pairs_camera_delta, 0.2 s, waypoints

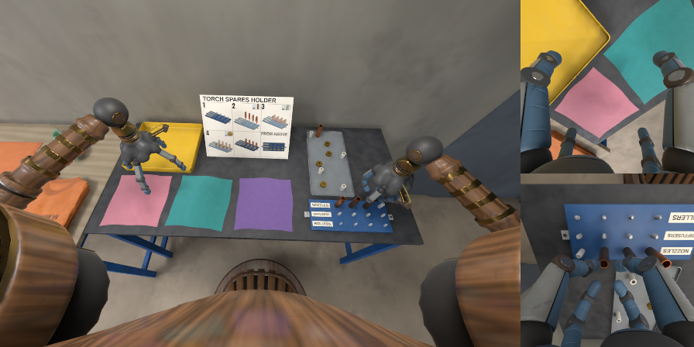R 459 80 802, 0 51 86, -68 -63 38, 40, tips 0 -30 179, 30 0 179, 0 29 179, -30 0 178. L -424 -28 810, 0 52 86, 100 3 -2, 195, tips 0 110 179, 110 0 179, 0 -110 179, -110 0 179. Base. Camera 848, 0 -51 -86

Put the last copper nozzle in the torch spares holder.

R: position x=-15 y=-52 z=+24 rotation rx=-0.1 ry=+0.0 rz=+0.0 grip=+1 thumb thumb_x=+0 thumb_y=+0 thumb_z=+0 index index_x=+0 index_y=+0 index_z=+0 middle middle_x=+0 middle_y=+0 middle_z=+0 ring ring_x=+0 ring_y=+0 ring_z=+0 | L: position x=+0 y=+0 z=+1 | base forward=+0 left=+0 turn_left=+0.0
